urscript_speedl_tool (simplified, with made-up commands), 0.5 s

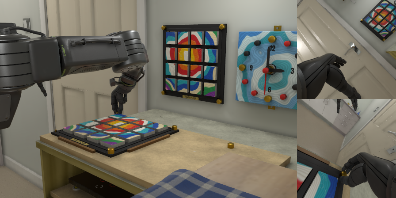R -118 300 1186, 0 100 0, -53 0 85, 13, tips 13 26 105, 20 51 106, 5 53 105, -8 34 53, -18 33 47. L -404 215 1306, 48 71 52, -48 71 -52, 81, tips 13 10 103, 18 -89 104, 3 -90 105, -11 -90 102, -24 -88 86. Base. Camera 344, 0 21 98, 100 1 0

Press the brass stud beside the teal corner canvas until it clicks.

right: speedl(in_tool([0.000, -0.004, -0.038, 0.00, 0.00, 0.00]), a=5)
right: rq_move(223)
right: set_thumb([0.000, -0.002, 0.001])
right: set_index([0.000, 0.002, 0.001])
right: set_middle([0.000, 0.000, 0.000])
right: set_ring([0.000, 0.000, 0.000])
right: set_little([0.000, 0.000, 0.000])
left: speedl(in_tool([0.000, 0.000, 0.000, 0.00, 0.00, 0.00]), a=5)
left: rq_move(0)
left: set_thumb([0.000, 0.000, 0.000])
left: set_index([0.000, 0.000, 0.000])
left: set_middle([0.000, 0.000, 0.000])
left: set_ring([0.000, 0.000, 0.000])
left: set_little([0.000, 0.000, 0.000])
set_base([0.000, 0.000, 0.000])
